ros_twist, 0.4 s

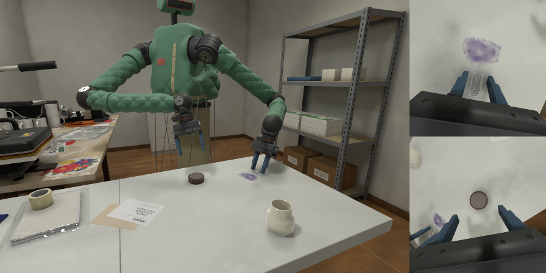R 525 377 846, 25 33 -91, 35 -91 -23, 89. L 363 622 744, 34 -18 -92, -45 -89 0, 43. Camera 1238 801 1134, -86 -44 -26, -45 89 -2

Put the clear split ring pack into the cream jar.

right_twist: {linear: {x: 0.000, y: 0.000, z: 0.000}, angular: {x: 0.00, y: 0.00, z: 0.00}}
right_gripper: {position: 0.089}
left_twist: {linear: {x: 0.000, y: -0.001, z: -0.002}, angular: {x: 0.00, y: -0.02, z: 0.00}}
left_gripper: {position: 0.006}
